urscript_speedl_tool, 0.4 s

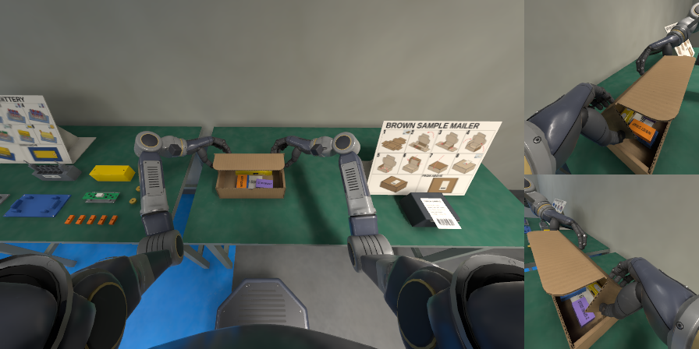R 66 494 453, -55 83 -6, -53 -30 79, 54, tips 15 13 125, 21 83 126, 4 82 125, -12 77 122, -27 79 109. L -154 493 450, 55 83 -6, -53 29 -80, 60, tips 16 -9 124, 21 -85 126, 4 -84 125, -12 -85 122, -27 -87 110. Base. Head 0 53. Camera 645, 0 80 61, 100 0 0

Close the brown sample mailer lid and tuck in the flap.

speedl(in_tool([0.002, 0.000, -0.009, 0.01, -0.02, 0.01]), a=5) # right
rq_move(112) # right
set_thumb([-0.001, -0.003, 0.000]) # right
set_index([0.001, 0.003, 0.000]) # right
set_middle([0.000, 0.000, 0.000]) # right
set_ring([0.000, 0.000, 0.000]) # right
set_little([0.000, 0.000, 0.000]) # right
speedl(in_tool([0.000, 0.000, 0.002, 0.00, 0.00, 0.00]), a=5) # left
rq_move(99) # left
set_thumb([0.000, 0.000, 0.000]) # left
set_index([0.000, 0.000, 0.000]) # left
set_middle([0.000, 0.000, 0.000]) # left
set_ring([0.000, 0.000, 0.000]) # left
set_little([0.000, 0.000, 0.000]) # left
set_base([0.000, 0.000, 0.000])
set_head([0.00, 0.00])
